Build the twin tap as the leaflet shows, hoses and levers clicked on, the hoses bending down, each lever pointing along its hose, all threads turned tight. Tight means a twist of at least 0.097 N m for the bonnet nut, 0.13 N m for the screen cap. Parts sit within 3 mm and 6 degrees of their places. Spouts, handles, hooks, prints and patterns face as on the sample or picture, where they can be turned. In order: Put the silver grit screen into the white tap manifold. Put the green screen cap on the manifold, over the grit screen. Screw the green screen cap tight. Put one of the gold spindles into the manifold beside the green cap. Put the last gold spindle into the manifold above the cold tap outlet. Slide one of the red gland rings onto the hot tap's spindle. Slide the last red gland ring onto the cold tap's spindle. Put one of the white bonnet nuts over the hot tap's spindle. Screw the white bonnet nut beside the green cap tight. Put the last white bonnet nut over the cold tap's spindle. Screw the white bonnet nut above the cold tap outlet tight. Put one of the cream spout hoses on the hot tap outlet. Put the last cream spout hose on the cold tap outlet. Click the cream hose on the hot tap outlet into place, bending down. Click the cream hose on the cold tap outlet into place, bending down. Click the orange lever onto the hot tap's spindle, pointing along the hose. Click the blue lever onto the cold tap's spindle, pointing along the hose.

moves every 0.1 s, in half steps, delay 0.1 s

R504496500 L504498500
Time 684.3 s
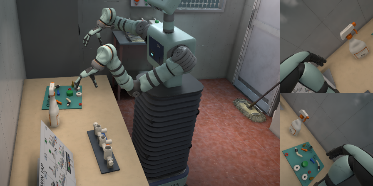C529 R439653657500600500409500459080t513490603i518589604m503590605e460637736 L447668551500600500591500541081t513510603i518411604m503410605e507681581

L502496498500500502500
L497488492499500506500
L492476483493502513500
R502498498 L488464475488506521500e507506445
L484452473484508529500e515508422
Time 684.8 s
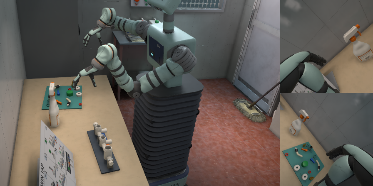C529 R439653657500600500409500459080t513490603i518589604m503590605e460637736 L445665548493600496592508539081t513510603i518411604m503410605e507682578

L482444475481514536500e522508408
L482442479477520536500e531504395
R504496500 L489448487475526534500e544498382
L501464490476530530500e562492374
L522490478485526517500e580488373
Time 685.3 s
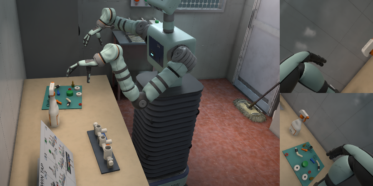C529 R439653657500600500409500459080t513490603i518589604m503590605e460637736 L439651543461590480589542518081t513510603i518411604m503410605e515682552

L552518451498518504500e602482375
L586538422511506491500e627476383
L616542402522490480500e642466396
L638532400526480472500e647452413
L646518417526476470500e641438432
